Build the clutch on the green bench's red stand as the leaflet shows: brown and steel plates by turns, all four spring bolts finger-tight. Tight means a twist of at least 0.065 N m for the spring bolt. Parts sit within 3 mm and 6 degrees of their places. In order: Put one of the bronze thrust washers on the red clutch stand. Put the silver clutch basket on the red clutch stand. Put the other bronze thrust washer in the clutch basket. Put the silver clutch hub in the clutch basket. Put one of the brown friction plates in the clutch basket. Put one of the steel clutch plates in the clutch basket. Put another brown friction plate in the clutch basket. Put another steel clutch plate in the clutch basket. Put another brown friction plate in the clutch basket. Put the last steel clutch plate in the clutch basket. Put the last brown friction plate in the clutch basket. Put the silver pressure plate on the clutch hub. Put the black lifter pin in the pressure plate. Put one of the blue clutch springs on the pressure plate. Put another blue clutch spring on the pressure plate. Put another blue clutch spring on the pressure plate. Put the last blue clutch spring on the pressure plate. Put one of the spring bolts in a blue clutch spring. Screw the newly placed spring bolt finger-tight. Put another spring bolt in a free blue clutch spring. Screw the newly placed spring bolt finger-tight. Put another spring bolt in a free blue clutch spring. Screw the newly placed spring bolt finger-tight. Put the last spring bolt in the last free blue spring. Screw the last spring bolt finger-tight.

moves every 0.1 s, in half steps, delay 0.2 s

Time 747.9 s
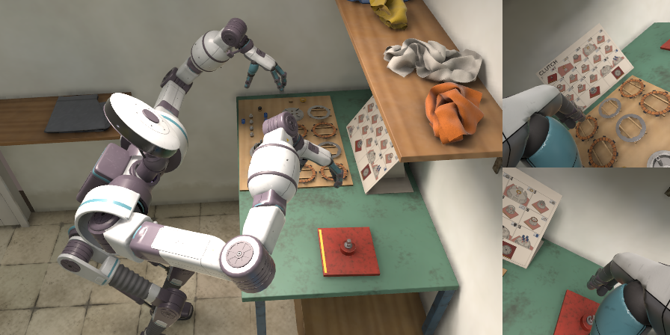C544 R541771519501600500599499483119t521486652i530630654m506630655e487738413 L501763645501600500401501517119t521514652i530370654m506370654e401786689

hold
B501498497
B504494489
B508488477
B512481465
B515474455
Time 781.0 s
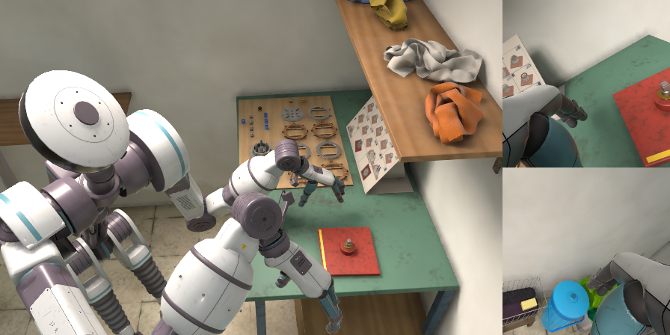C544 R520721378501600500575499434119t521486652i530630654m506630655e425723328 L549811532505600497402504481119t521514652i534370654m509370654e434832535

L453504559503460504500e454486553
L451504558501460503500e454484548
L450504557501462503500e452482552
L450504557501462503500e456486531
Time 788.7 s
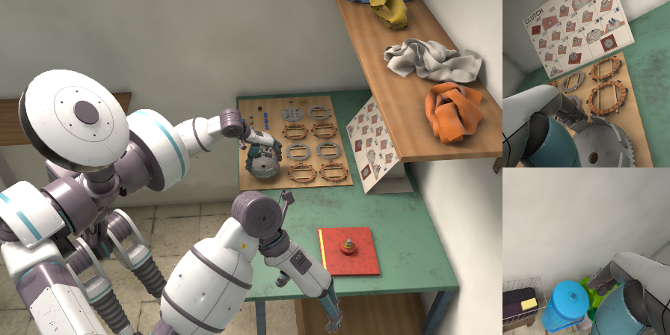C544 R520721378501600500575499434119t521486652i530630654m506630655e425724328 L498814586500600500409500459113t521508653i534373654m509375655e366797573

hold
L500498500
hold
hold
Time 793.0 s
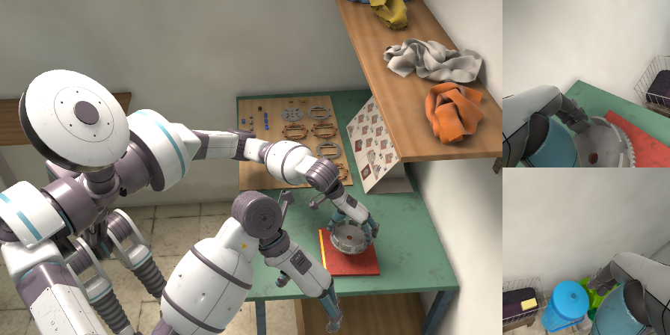C544 R520721378501600500575499434119t521486652i530630654m506630655e425723328 L569807488501600501407501536113t521509653i534374655m509375655e475788583

L500504500
L500504500
L498506499
L498508499
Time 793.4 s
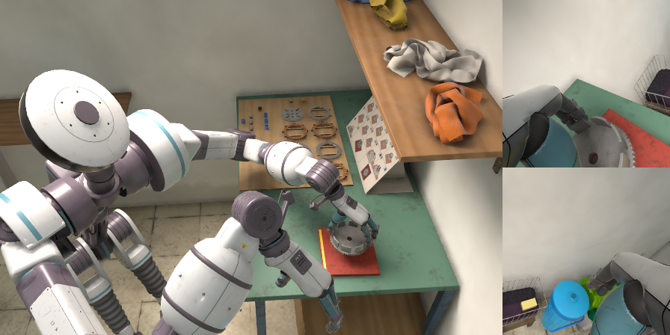C544 R520721378501600500575499434119t521486652i530630654m506630655e425723328 L570809488501600501407501536113t521509653i534374655m509375655e475788583

L500510500
L500510500
L500510500
L498510499
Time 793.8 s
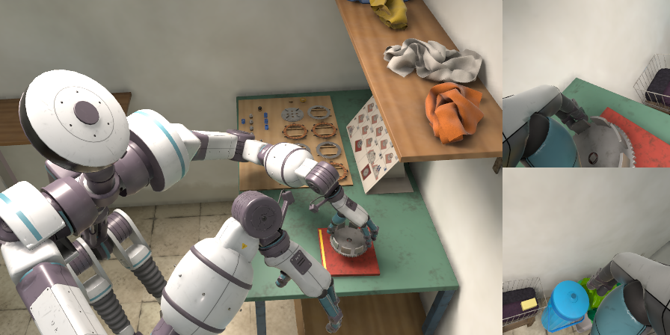C544 R520721378501600500575499434119t521486652i530630654m506630655e425723328 L570811488501600501407501536113t521509653i534374655m509375655e474789583

L498510499
L498510499
L500508500
L500504500
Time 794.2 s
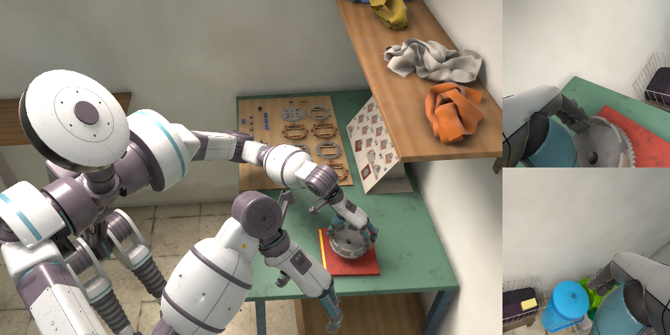C544 R520721378501600500575499434119t521486652i530630654m506630655e425723328 L569813488501600501407501536113t521509653i534374655m509375655e473790582

L500502500
hold
hold
hold
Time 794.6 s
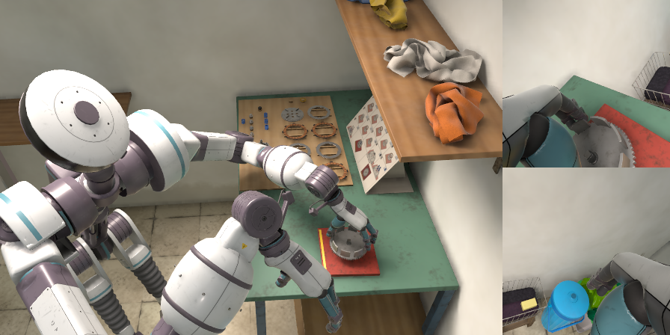C544 R520721378501600500575499434119t521486652i530630654m506630655e425723328 L569815488501600501407501536113t521509653i534374655m508375655e472790582

L500500500t500483503i500508502m500507501
Lt500496501i500502501m500502500
Lt500501500i500499500m500499500
hold
Lm500499500
Lt501500500i499500500m500499500
Lt500502499i500498499m500496500
Lt500503499i500498499
Lt500503499i500498499
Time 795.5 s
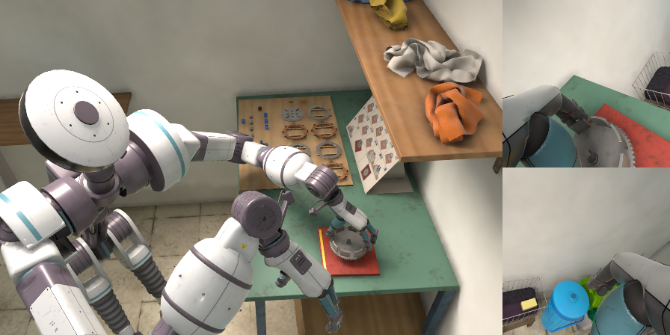C544 R520721378501600500575499434119t521486652i530630654m506630655e425723328 L569815488501600501407501536119t521512652i534372654m509373655e472790582

Li500499500
Lt501500500
Li500501501
hold
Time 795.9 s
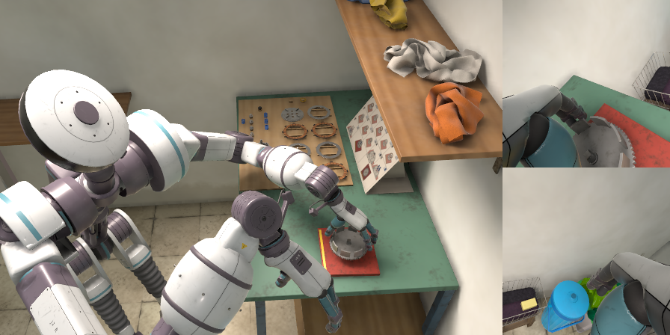C544 R520721378501600500575499434119t521486652i530630654m506630655e425723328 L569815488501600501407501536119t521515651i534369653m509370655e472790582

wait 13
Li500499500
hold
hold
hold
hold
Li500501500
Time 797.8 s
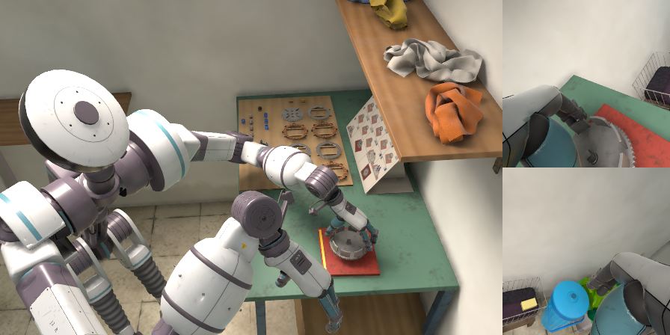C544 R520721378501600500575499434119t521486652i530630654m506630655e425723328 L569815488501600501407501536119t522514652i534370654m509370655e472791582

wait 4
L500498500
L500490500
L500480500
L500470500
L500464500
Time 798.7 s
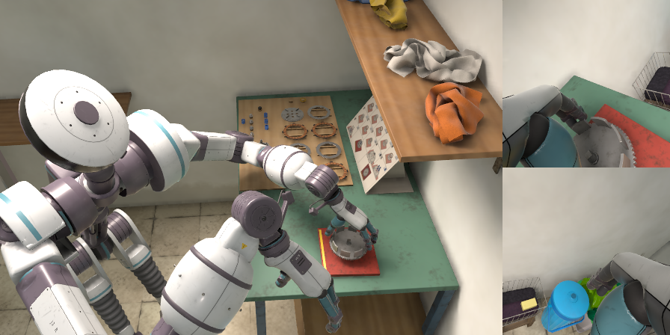C544 R520721378501600500575499434119t521486652i530630654m506630655e425723328 L569814488501600501407501536119t522514652i534371653m509370655e472790582

L500462500
L500466500
L500480500
L500494500
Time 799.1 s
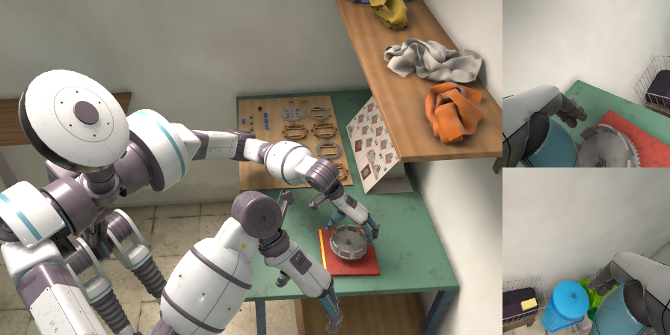C544 R520721378501600500575499434119t521486652i530630654m506630655e425723328 L569806488501600501407501536119t522514651i534371653m509370655e475788583

L500500500
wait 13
Li499500500m500506500
Li495499500m498535495
Li491500500m498565470
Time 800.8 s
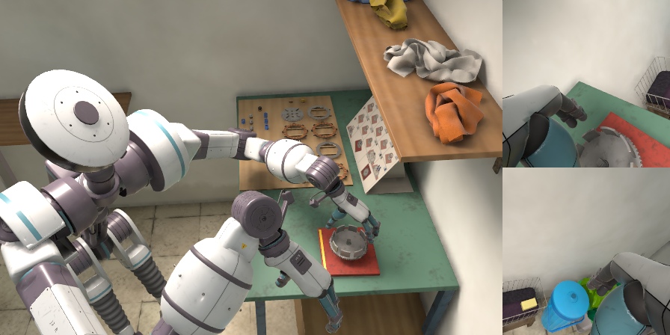C544 R520721378501600500575499434119t521486652i530630654m506630655e425723328 L569805488501600501407501536119t522514651i534371653m509370655e476787583

Li492500500m500563449
Li493501499m502538447
Lm502513467
Li498500500
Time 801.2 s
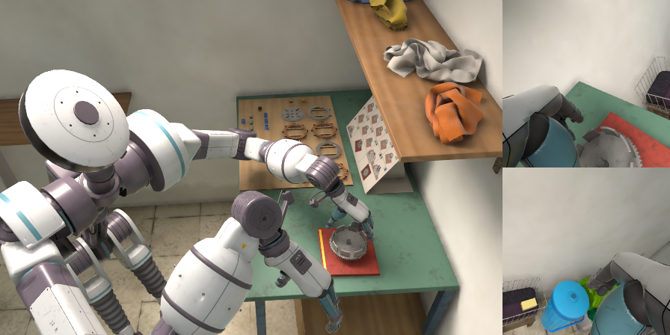C544 R520721378501600500575499434119t521486652i530630654m506630655e425723328 L569805488501600501407501536089t522514652i525370653m507439615e476787583

hold
Lm500500499
hold
hold
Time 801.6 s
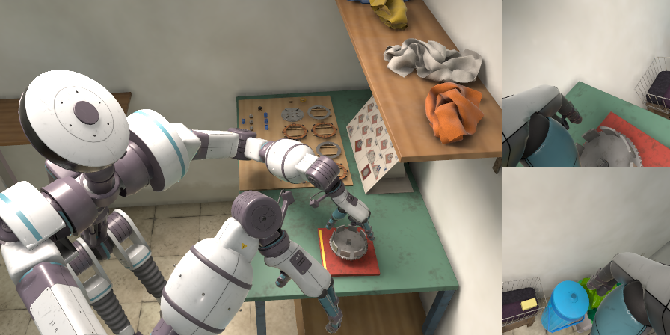C544 R520721378501600500575499434119t521486652i530630654m506630655e425723328 L569805488501600501407501536085t522514652i522370653m508446594e476787583

hold
Lt499500500
L499500502t499492502i499502501
L498502512t499488502i499505502
L497502528t500486501i500508501
L495504549500496500500t500487500i500510501
L493504569500492500500t500490500i500510500
L489508589500484500500t500490500i500507499
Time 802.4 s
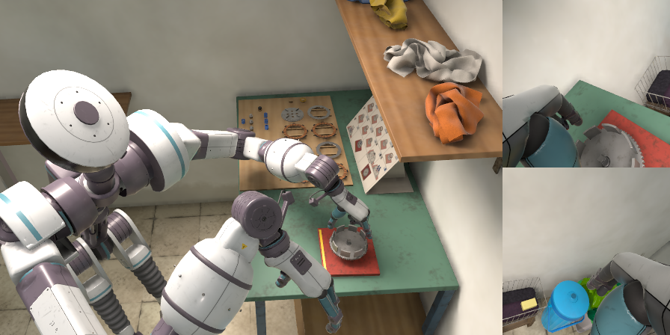C544 R520721378501600500575499434119t521486652i530630654m506630655e425723328 L569805491501600501407501536071t521503653i521376655m508446593e474787584

L486508604500478500500t500491498i500507499
L486508612501474498500t501490492i500508500
L485508614501472498500t502489484i500510496
L487508615502468501500t502490482i500510490
